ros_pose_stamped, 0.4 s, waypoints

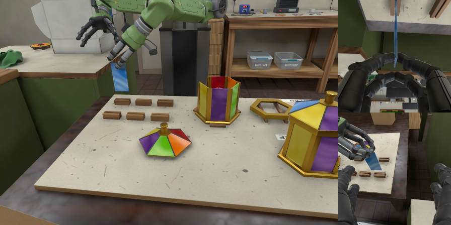R 310 -317 240, 85 17 -50, 15 -99 -9, 126, tips 18 -74 147, 18 74 147, -18 74 147, -18 -74 147. L 446 -201 184, 3 -70 -71, 100 5 0, 0, tips 18 7 145, 18 -6 144, -18 -5 143, -18 5 143. Base. Camera 1193 120 395, -87 -15 -48, -15 99 -4
right_pose: {position: {x: 0.3097, y: -0.3166, z: 0.2403}, orientation: {x: -0.866, y: -0.041, z: -0.493, w: 0.075}}
right_gripper: {position: 0.1261}
right_thumb: {thumb_x: 0.0184, thumb_y: -0.0738, thumb_z: 0.1467}
right_index: {index_x: 0.0184, index_y: 0.0737, index_z: 0.1467}
right_middle: {middle_x: -0.0184, middle_y: 0.0736, middle_z: 0.1467}
right_ring: {ring_x: -0.0184, ring_y: -0.0736, ring_z: 0.1467}
left_pose: {position: {x: 0.4462, y: -0.2012, z: 0.1843}, orientation: {x: 0.638, y: 0.669, z: -0.263, w: 0.276}}
left_gripper: {position: 0.0000}
left_thumb: {thumb_x: 0.0184, thumb_y: 0.0070, thumb_z: 0.1446}
left_index: {index_x: 0.0184, index_y: -0.0056, index_z: 0.1436}
left_middle: {middle_x: -0.0184, middle_y: -0.0045, middle_z: 0.1433}
left_ring: {ring_x: -0.0184, ring_y: 0.0052, ring_z: 0.1433}
base: {forward: 0.0000, left: 0.0000, turn_left: 0.000}

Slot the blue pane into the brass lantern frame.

right_pose: {position: {x: 0.3096, y: -0.3164, z: 0.2404}, orientation: {x: -0.866, y: -0.041, z: -0.493, w: 0.075}}
left_pose: {position: {x: 0.4552, y: -0.1374, z: 0.2516}, orientation: {x: 0.539, y: 0.752, z: -0.221, w: 0.310}}
left_thumb: {thumb_x: 0.0184, thumb_y: -0.0129, thumb_z: 0.1330}
left_index: {index_x: 0.0184, index_y: 0.0216, index_z: 0.1261}
left_middle: {middle_x: -0.0184, middle_y: 0.0227, middle_z: 0.1258}
left_ring: {ring_x: -0.0184, ring_y: -0.0219, ring_z: 0.1259}
base: {forward: -0.0001, left: -0.0002, turn_left: 0.000}
